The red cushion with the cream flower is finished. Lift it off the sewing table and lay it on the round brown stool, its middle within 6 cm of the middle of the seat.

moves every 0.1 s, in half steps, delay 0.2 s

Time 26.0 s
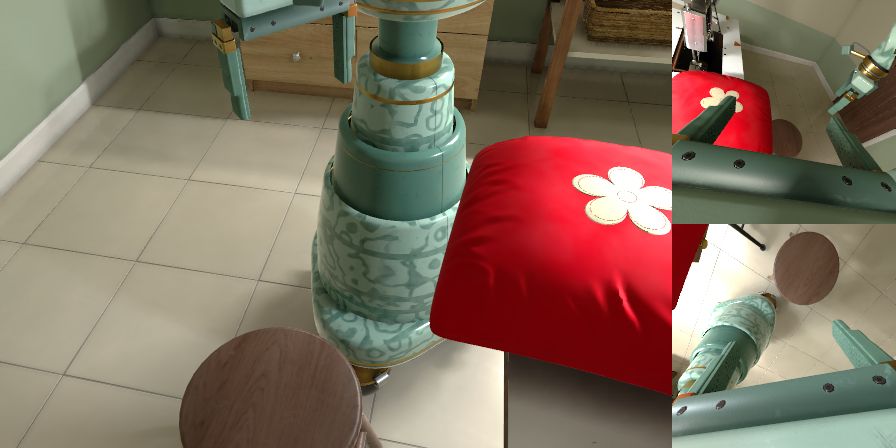C545 R487577376500600499416499446110e420496382 L565544395445537426417480552110e640545489

hold
R507500492 L511500498
R515500478 L528500496
R522498466 L540498493
R526498462 L547500489
R526500464 L543500491
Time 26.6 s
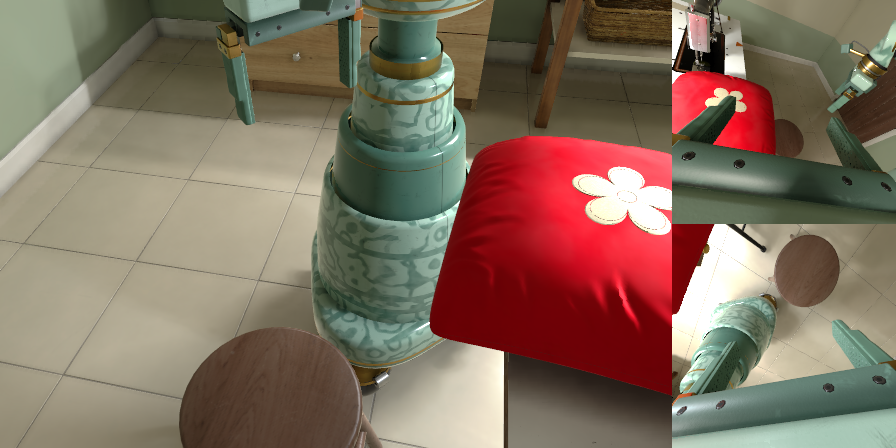C545 R489577373500600499416499446110e420499382 L568544394445538426417480552110e642543490

R519500473 L532500495
R512500484 L519498496
hold
hold
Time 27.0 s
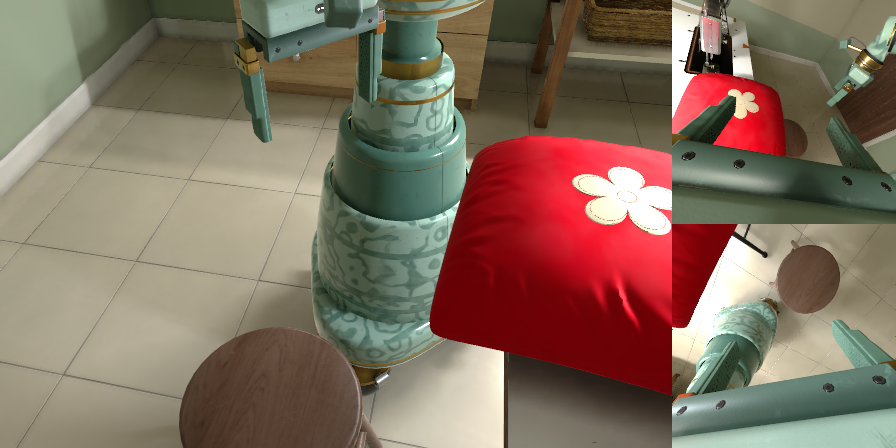C545 R494577365500600500416500446110e424509380 L577544392444537426417480552110e648536492

hold
R498504501 L501504502
R500514500e501508497 L501516502e511500496
R500528500e501520495 L500530500e520504491
R500540500e500528493 L502540499e521514488
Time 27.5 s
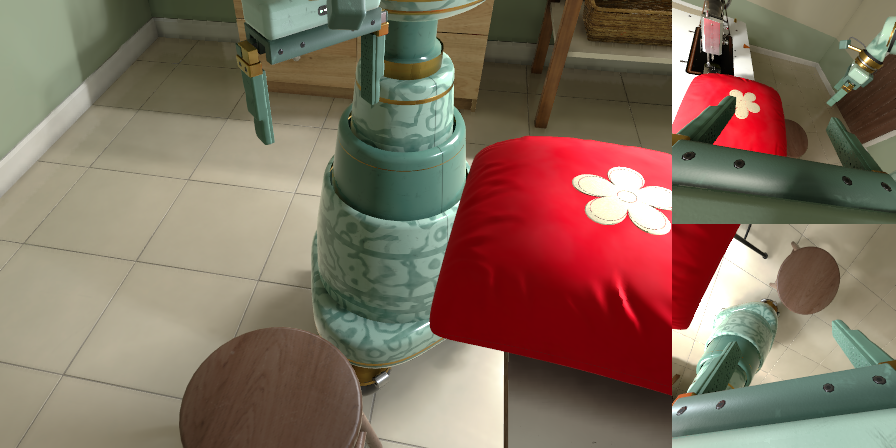C545 R494577365500600499416499446110e424510379 L577545392444537426417481552110e649536492

R500550500e502534492 L502550499e519520489
R500552500e503538494 L498552501e516528491
R500544500e501536495 L498544501501500502500e513530490
R498540501e500532493 L500540500e511532491
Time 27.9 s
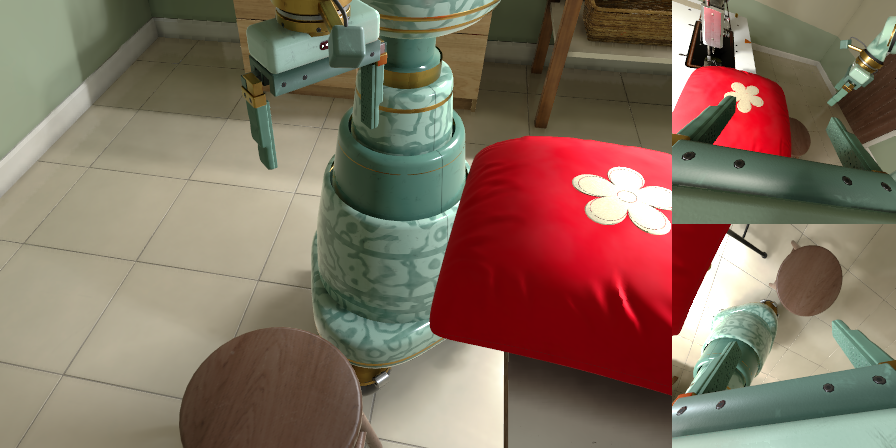C545 R494586365500600499416499446110e425516378 L577553392445538426417481552110e652539490

R498538501e502530492 L500540500e511532491
R500538500e502532492 L500540500e511532491
R500542500e502534492 L501542502e511534491
R500544500e504532491 L501542502e511536491
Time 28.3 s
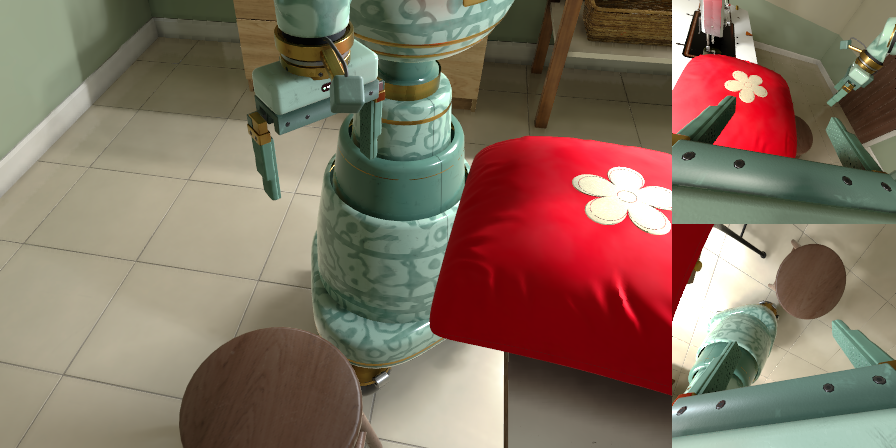C545 R494595365500600499416499446110e425523377 L577563392444537426417480552110e654546488

R500542500e504530491 L498540501e510536490
R500538500e502530492 L498538501e512534489
R498538501e502528492 L498538501e514532488
R499532503e501522490 L500532500e514530488
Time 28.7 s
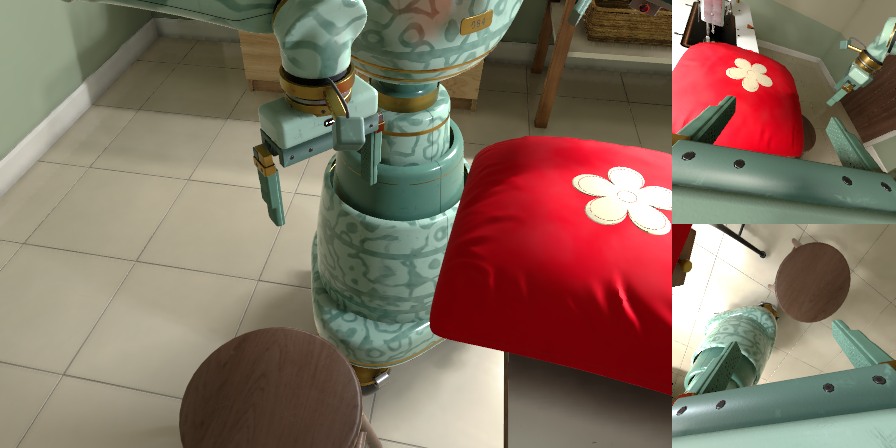C545 R494605365500600499416499446110e425530375 L577572392444538426417480552110e657553486

R501522502e502514492 L500522500499500498500e515520487
R500508500 L499508503e510502490
hold
hold
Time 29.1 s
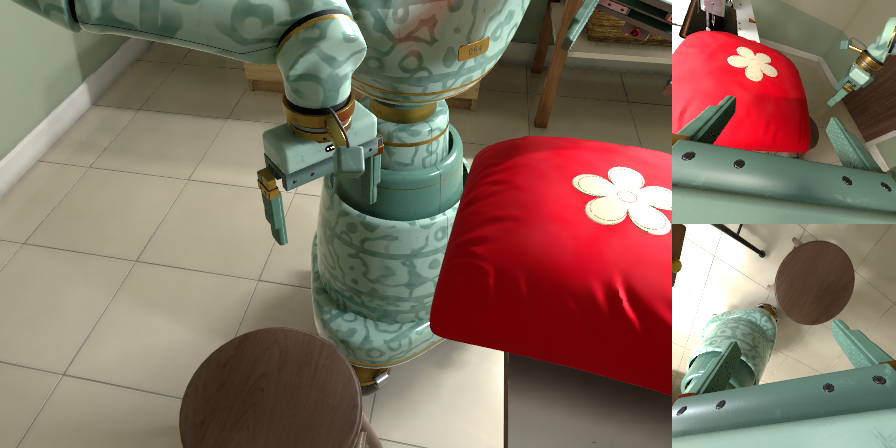C545 R494611365500600499416499446110e426534373 L577579392445538426417480552110e659560484

hold
hold
R507498500502504492500 L500500500
R516494500506508483500
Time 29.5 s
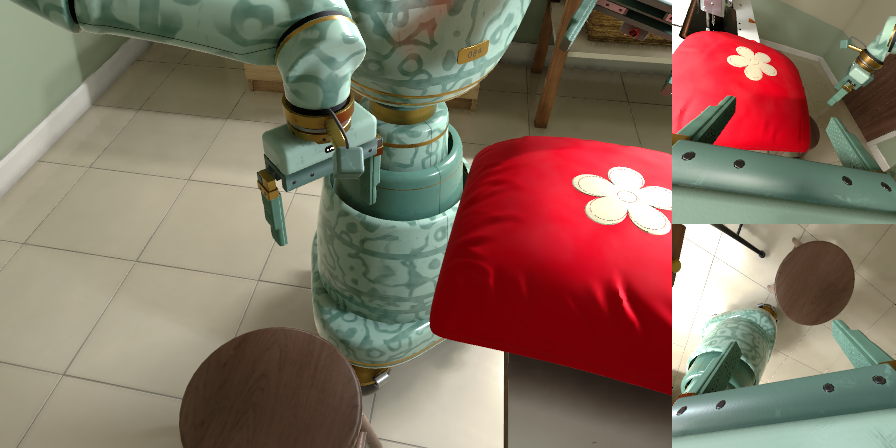C545 R494611365500600499416499446110e426534373 L577579392445538426417481552110e660559483

R522490499508512474500
R527488498511516471500
R530488499511516468500
R531486498510516466500
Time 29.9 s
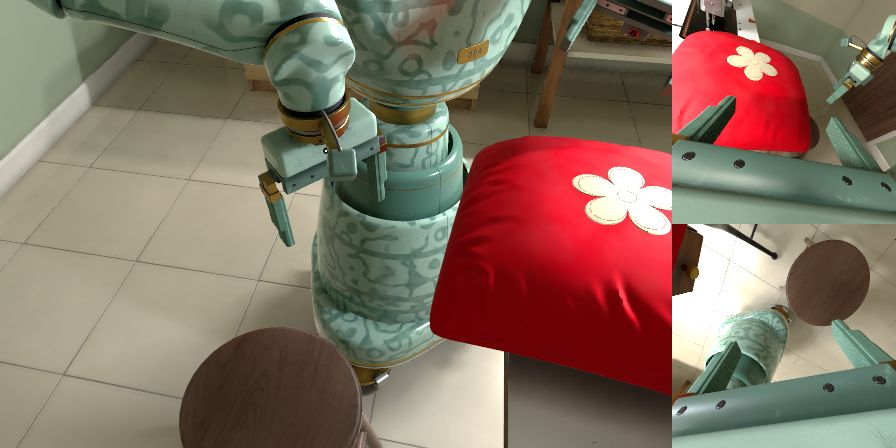C545 R497610365511599503414511451110e425529374 L577579392445538426417481552110e660559483

R531486498509518464500
R531484501508518465500
R531484501506518466500
R531486501506520466500
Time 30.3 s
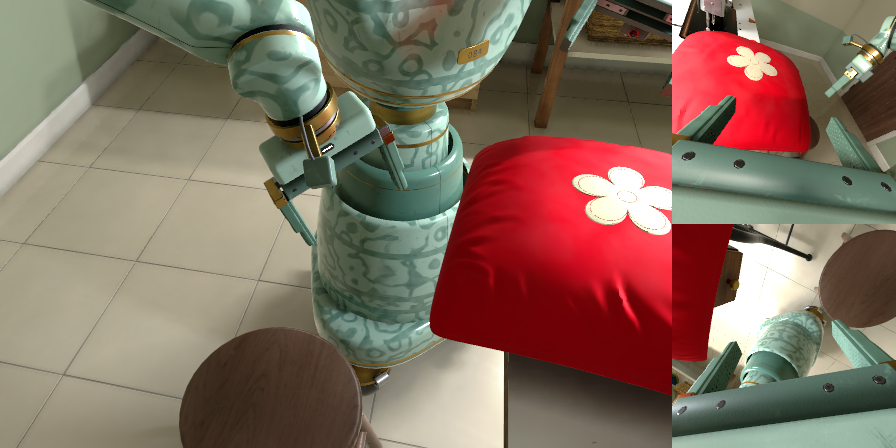C545 R503608365535593507414535463110e424520376 L577579392445538426417481552110e660559483

R531488501506520466500
R530490499504520467500
R530490499503522468500
R531490501503522468500
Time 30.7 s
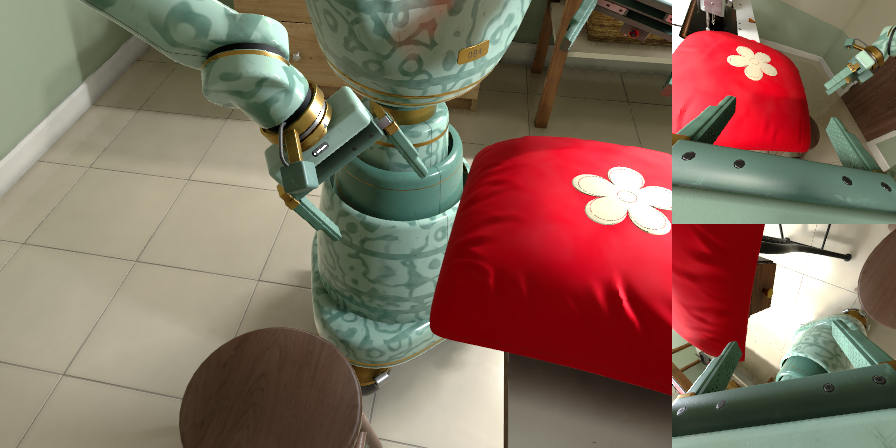C545 R511605365560580504423560478110e423516377 L577579392445538426417481552110e660559483

R532492503504522467500
R532494503504522467500
R532496503504522467500
R531498501503522468500
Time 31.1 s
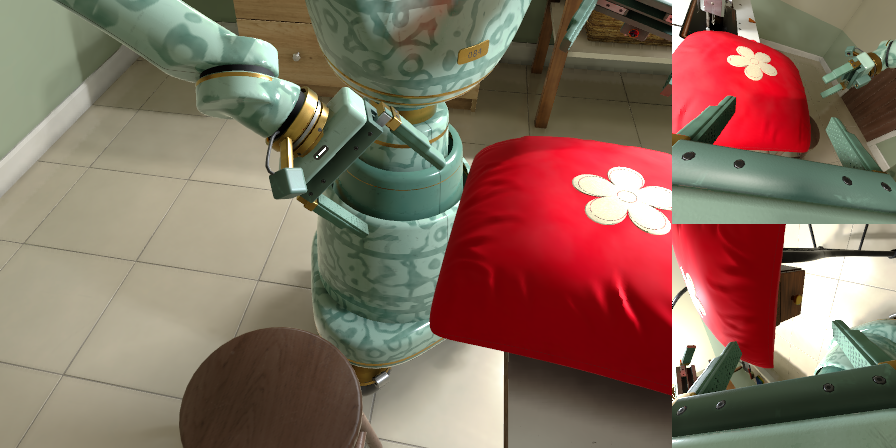C545 R517603365576565495435575490110e423518377 L577579392445538426417481552110e660559483

R532500500503522468500
R534502499503522468500
R531502498503522473500
R527502498503520477500
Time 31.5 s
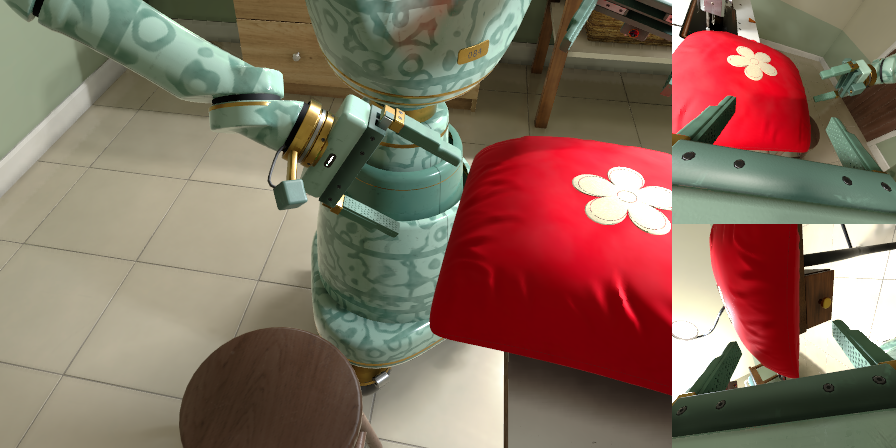C545 R523603365587546484453589501110e423528376 L577579392445538426417481552110e660559483

R522502499502516483500
R517502502499512487500
R510500501500506493500
R503500501501502497500
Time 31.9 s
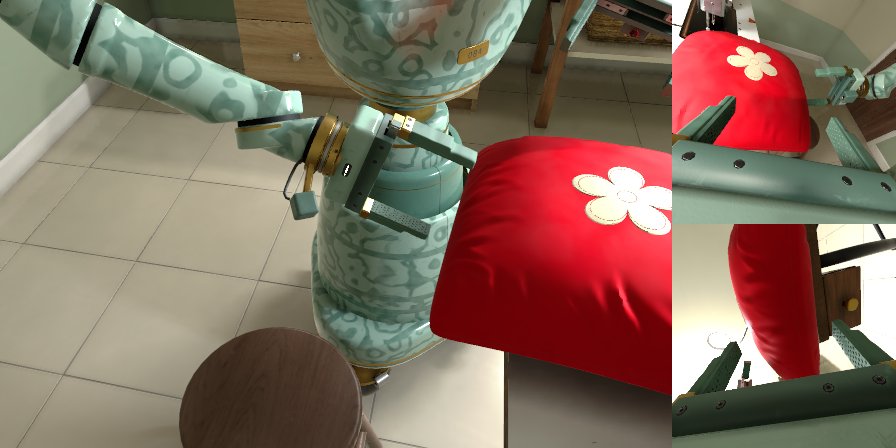C545 R530603364591531471471595508110e424540376 L577579392445538426417481552110e660559483

hold
hold
R519508493
R540516486
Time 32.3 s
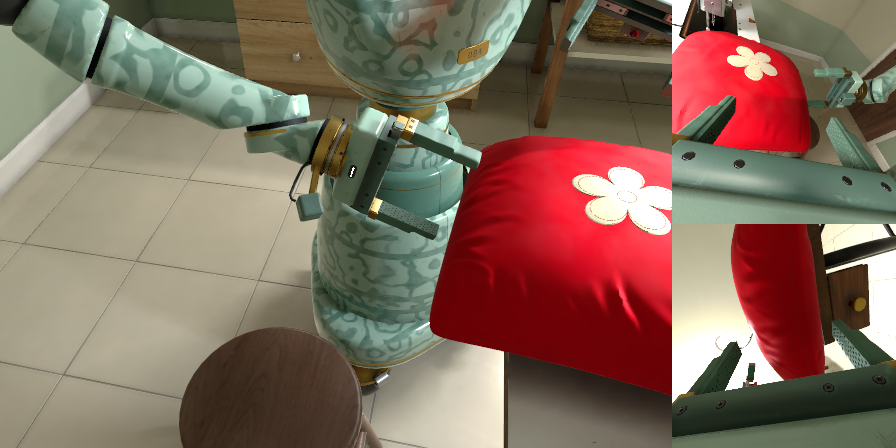C545 R531604364591527469474596509110e425543376 L577579392445538426417481552110e660559483

R552516482
R553510481
R548504484
R536502486
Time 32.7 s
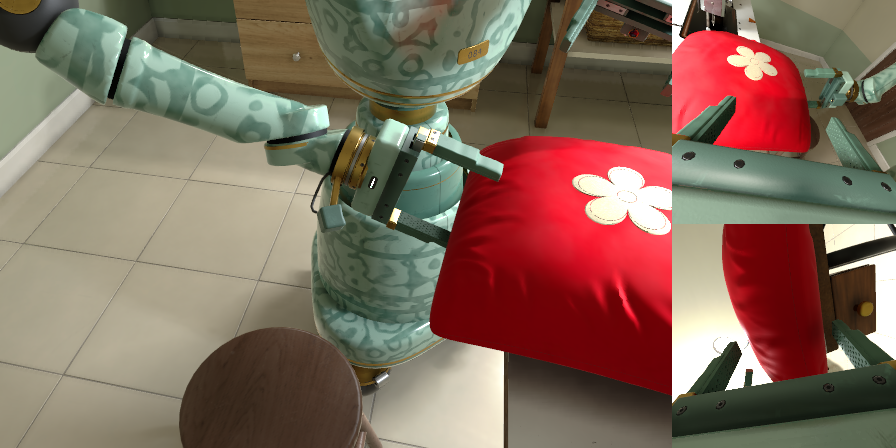C545 R538606361591527469474596509110e428551376 L577579392445538426417481552110e660559483

R523500491
R511500496
hold
R503500501
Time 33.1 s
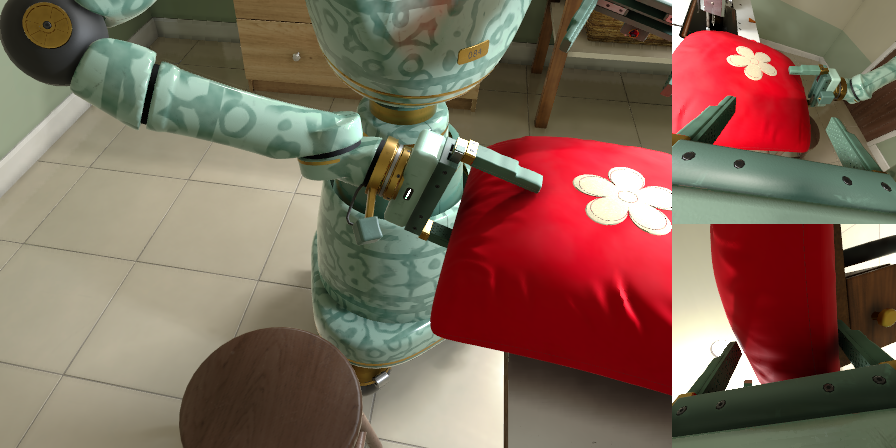C545 R546607358591527469474596509110e433558374 L577579392445538426417481552110e660559483

hold
R500498500500500500460
R498498501500500500460
R500498500500500500490
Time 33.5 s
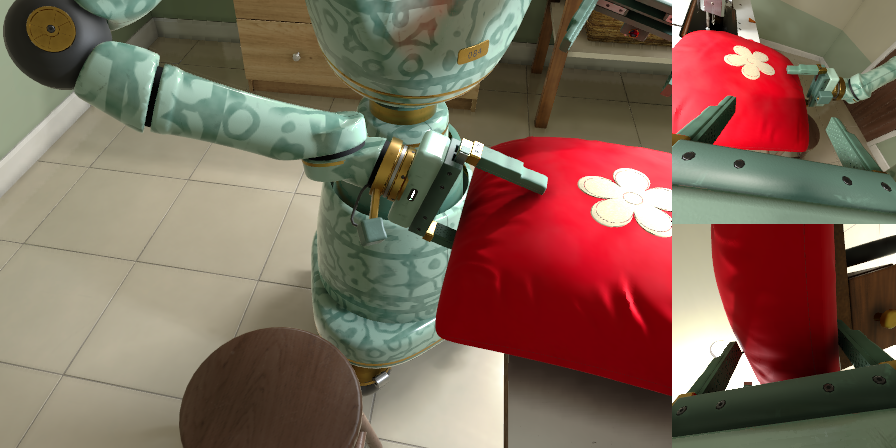C545 R547607358591528469474596509108e433558374 L577579392445538426417481552110e660559483

R500500500500500500490
R500490500499500498490
R500472500498500497490
R500452500499500494490
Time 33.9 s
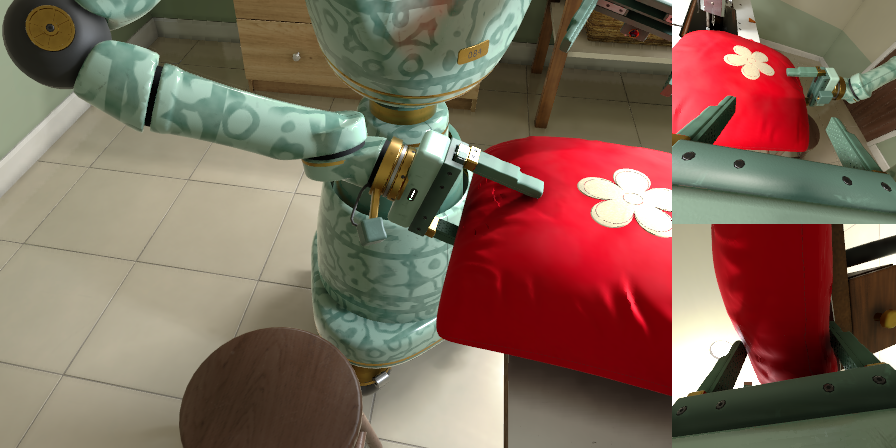C545 R547607358591528469474596509093e433558374 L577579392445538426417481552110e660559483

R501440502498500492490
R501448502498500492490
R500470500497500495490
R502490499498500497490
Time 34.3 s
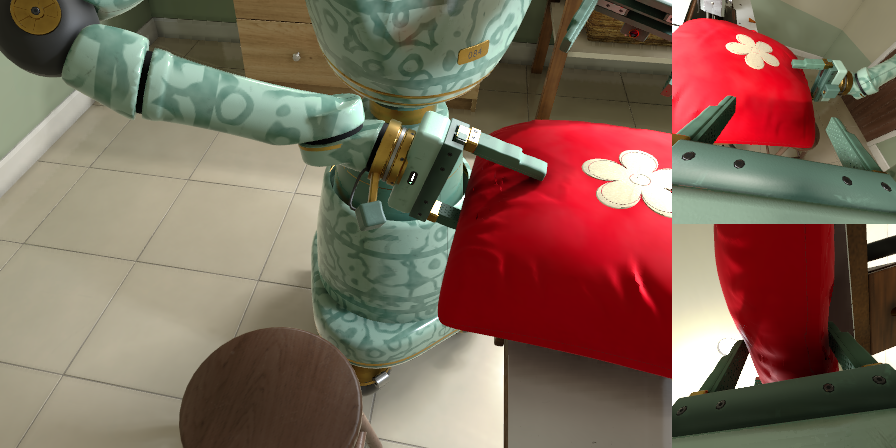C545 R547599358592525469477597508090e431554373 L577579392445538426417481552110e660559483

R503498501499500498490
hold
hold
R501496502498500497500
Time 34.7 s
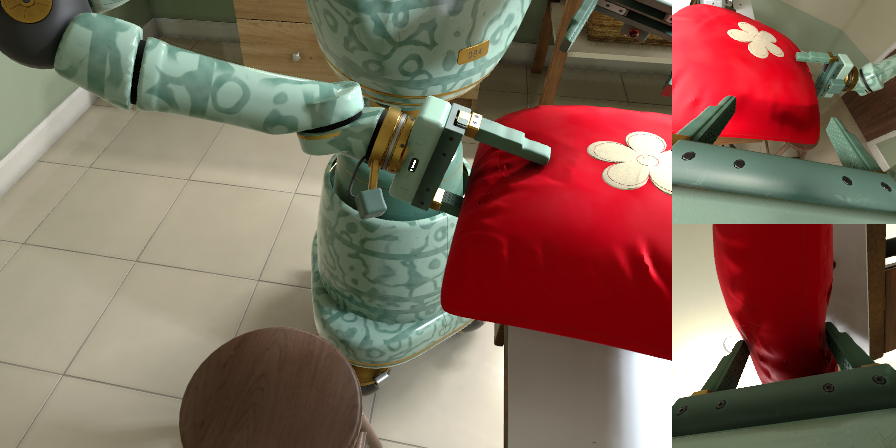C545 R547596358592523468478597507089e431552373 L577579392445538426417481552110e660559483

hold
hold
R501498502501500497500
hold
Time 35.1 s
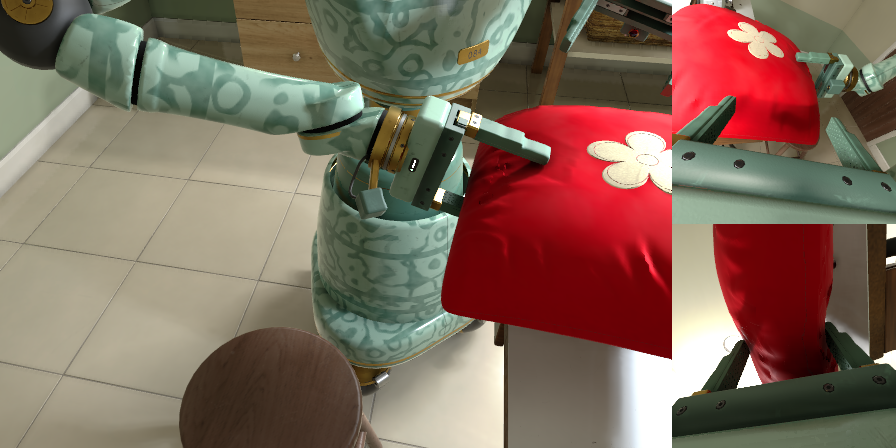C545 R547596358592523468478597507088e431552373 L577579392445538426417481552110e660559483

R489500504499504498500
R468502512499510498500
R443506521501518497500
R418510529501526497500
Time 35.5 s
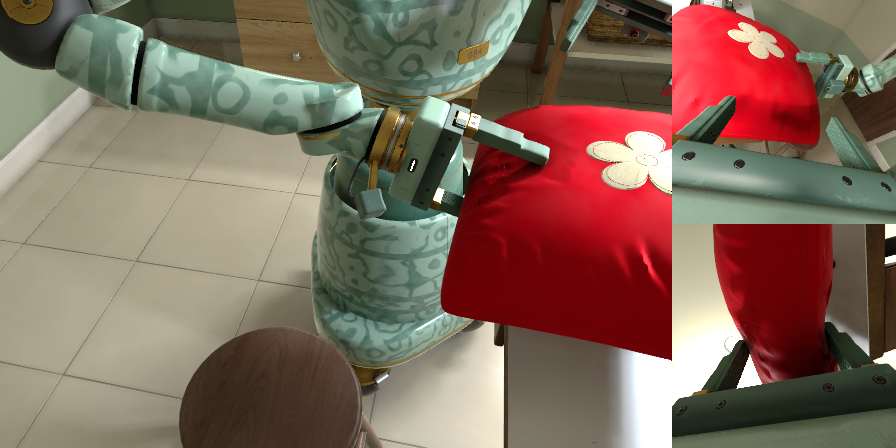C545 R546596358592523467478597508088e430552373 L577579392445538426417481552110e660559483

R401512529499532498500
R393514527499534498500
R390516522498536497500
R389516516498536497500
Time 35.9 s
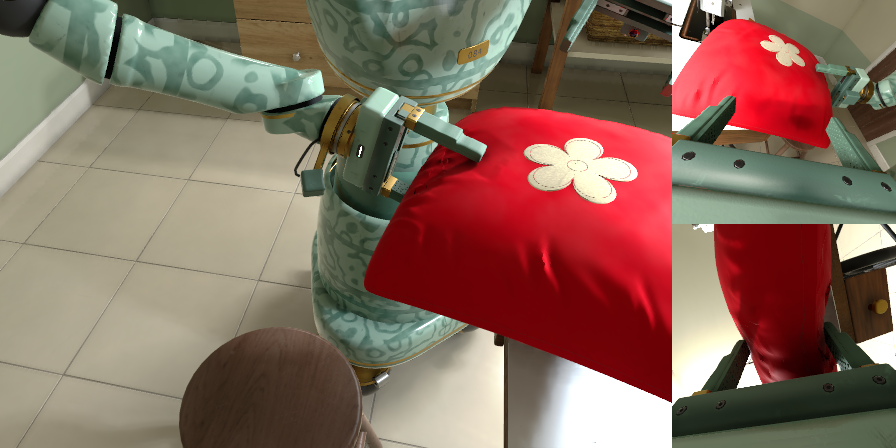C545 R530598364585523452480597512088e425545378 L577579392445538426417481552110e660559483

R386518511497538499500
R385522509496538498500
R385528509496538498500
R390536510498536497500
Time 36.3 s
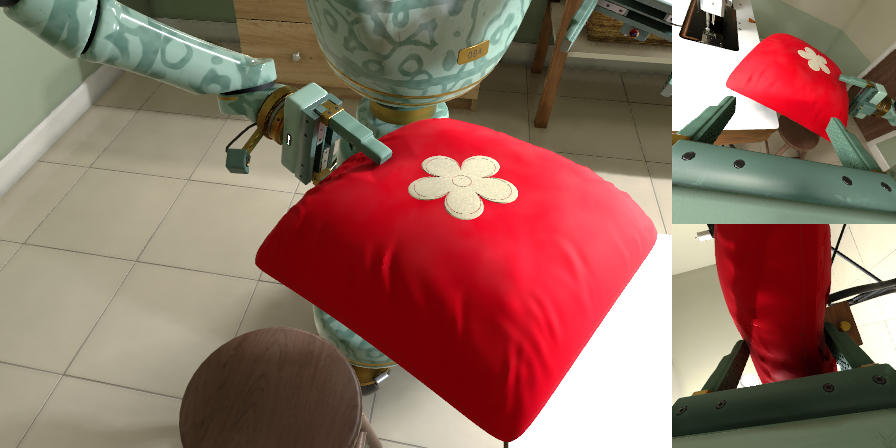C545 R506602368570522432485597516088e422540380 L577579392445538426417481552110e660559483

R396550512496536498500
R406564513497534499500
R418578518498532501500
R435590519498530501500
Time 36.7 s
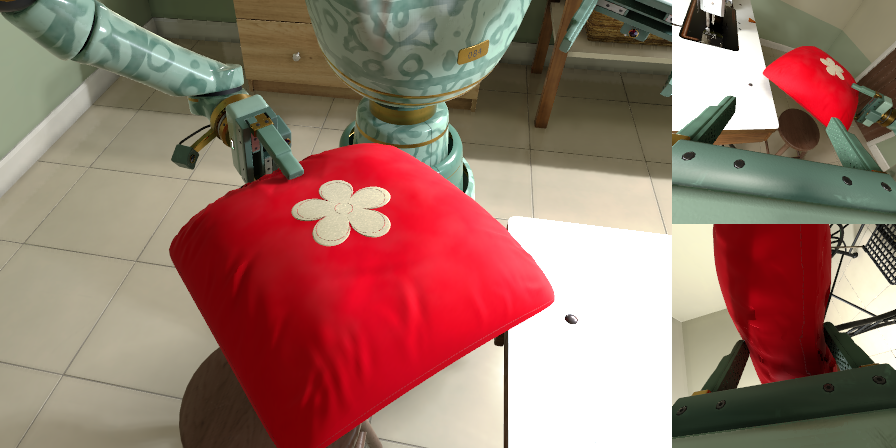C545 R483610370550520416491598518088e420544385 L577579392445538426417481552110e660559483

R451602519500526500500
R466606517503522501500e525584543
R478608517504520502500
R486608515504518502500
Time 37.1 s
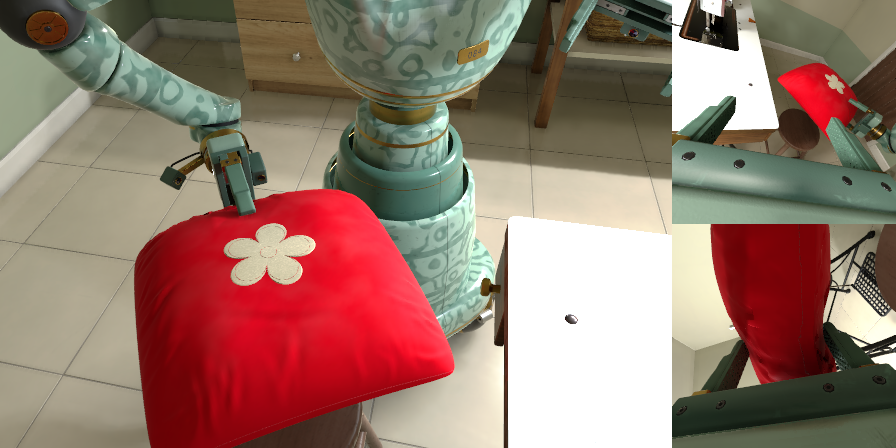C545 R468629374532520407495598519088e421560395 L577579392445538426417481552110e660559483

R491610517505514501500
R498610517507512500500
R502606515508512502500
R504598514508512502500
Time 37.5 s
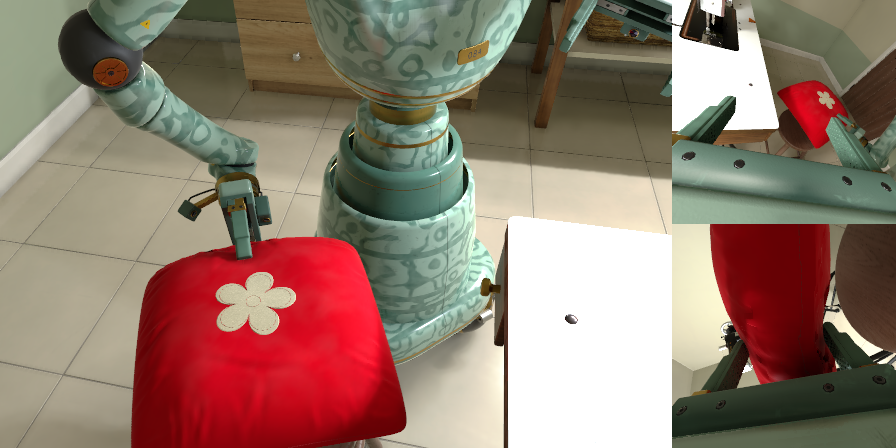C545 R464656378518523405497597523088e433581406 L577579392445538426417481552110e660559483

R502586511505508501500
R501572506503504501500
R500554504e557536523
R499538503501502502500
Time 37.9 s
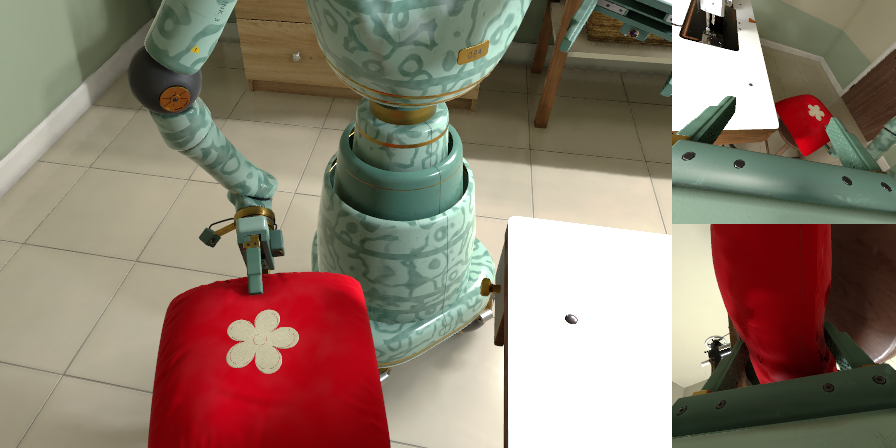C545 R465676380512528405498596528088e447594414 L577579392445538426417481552110e660559483

R500522500
hold
R498500501
hold
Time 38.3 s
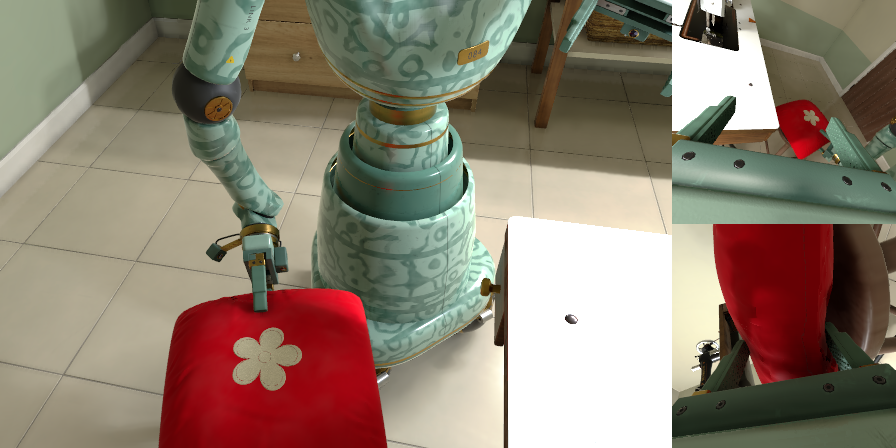C545 R465684380511529405497596529088e454597417 L577579392445538426417481552110e660559483

hold
hold
R500500500501500502522
hold
hold
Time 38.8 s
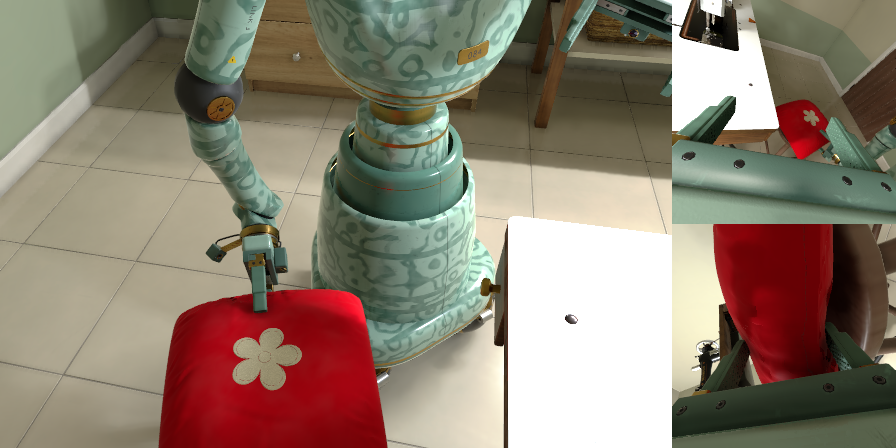C545 R465684381511529405497596529088e454597417 L577579392445538426417481552110e660559483

hold
R499498510
R496496530
R493492552503500501500
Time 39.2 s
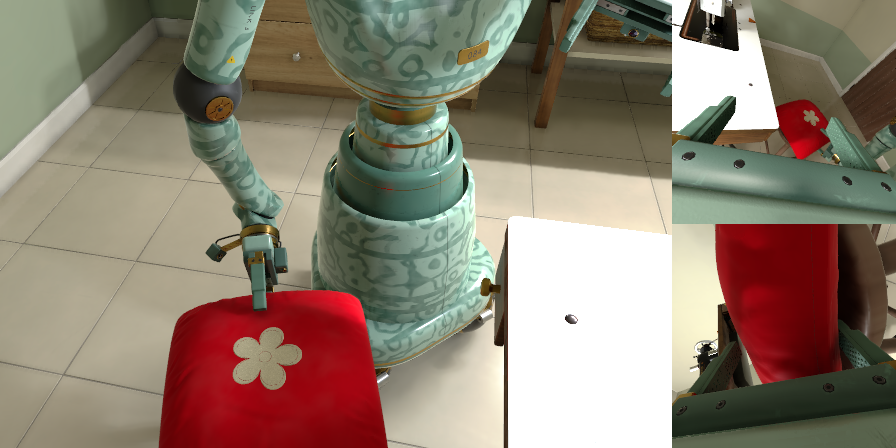C545 R465684381511530405497595530110e453597416 L577579392445538426417481552110e660559483

R491490572505500501500
R490478575512500500500
R491460565520500502500
R491448549525500504500e424448465
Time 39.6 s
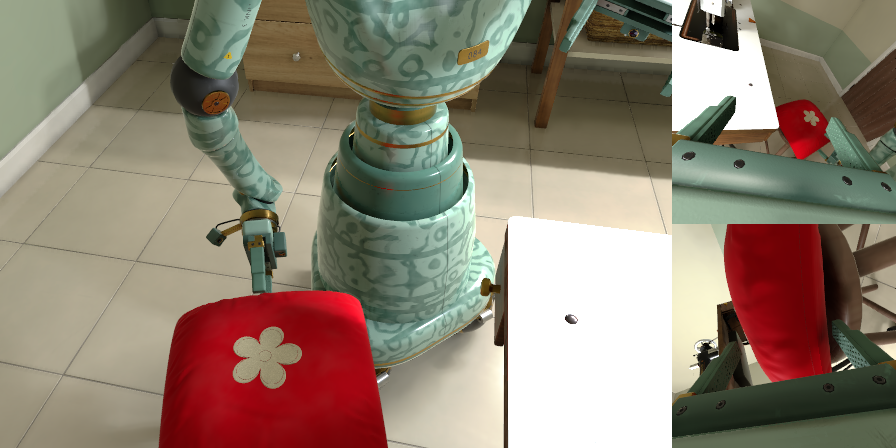C545 R464683391510532406496595532110e451596421 L577579392445538426417481552110e660559483

R494444538527500503500e432446458
R496446530524500502500e444450463
R498452524520498502500
R498468517514498501500
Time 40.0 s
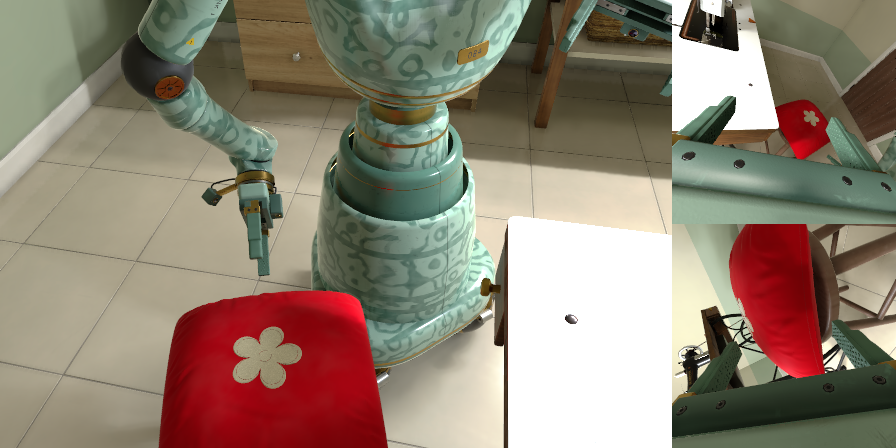C545 R462673403509548413495588548110e437586416 L577579392445538426417481552110e660559483

R500486507
hold
hold
hold
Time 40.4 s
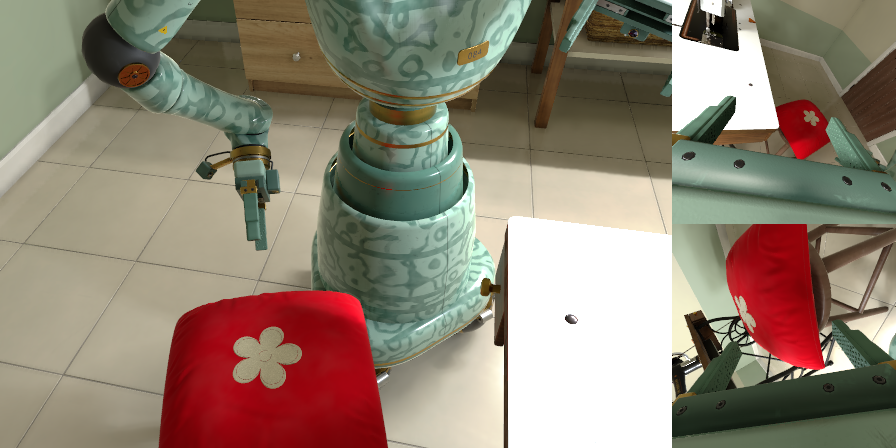C545 R462666406509558419494582557110e430580412 L577579392445538426417481552110e660559483

hold
hold
hold
hold
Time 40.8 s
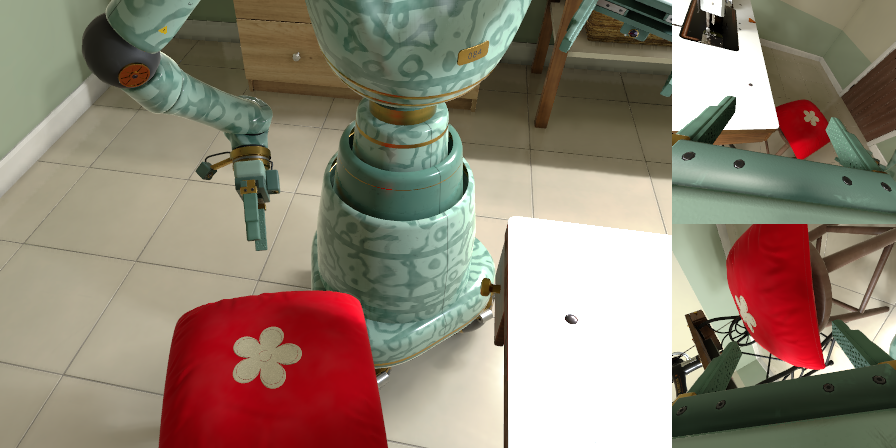C545 R462666406509557419494582557110e430580412 L577579392445538426417481552110e660559483

hold
hold
hold
hold
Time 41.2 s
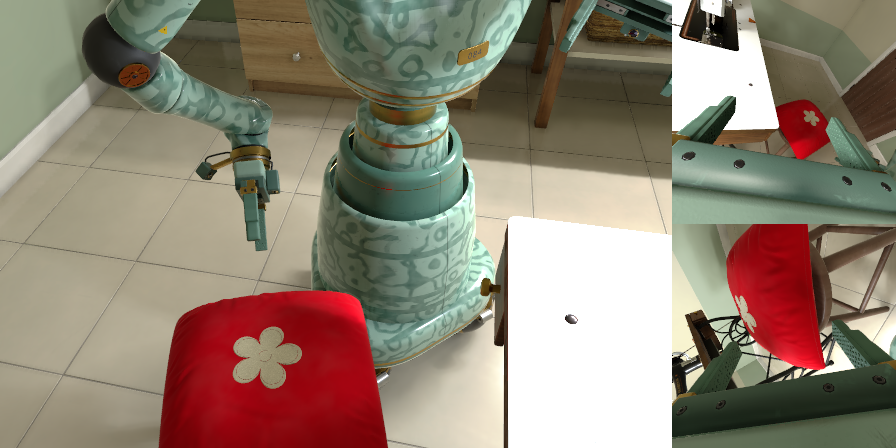C545 R462666406509557419494582557110e430580412 L577579392445538426417481552110e660559483

done
